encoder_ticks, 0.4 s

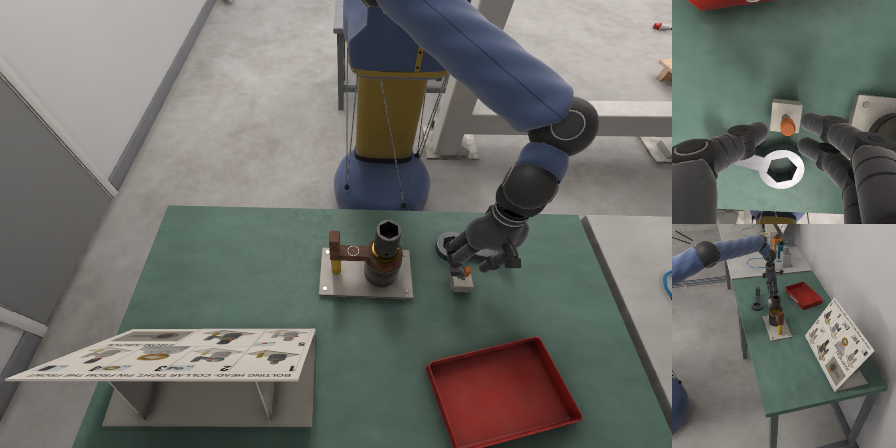R joints 112 -9 -129 53 -68 39 -122, 964 128 945, 4 -4 -100, 8 -100 4, 34, tips 0 -29 177, 15 27 178, -15 27 178. Torso joints 594. Base. Camera 1331 -135 1634, -56 -6 -83, -7 100 -2
3319,1946,576,2653,1272,2491,659,34,0,-29,177,15,27,178,-15,27,178,594,0,0,2048

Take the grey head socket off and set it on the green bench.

3413,2063,636,2848,1352,2368,712,68,0,-46,177,15,45,178,-15,45,178,594,0,0,2048
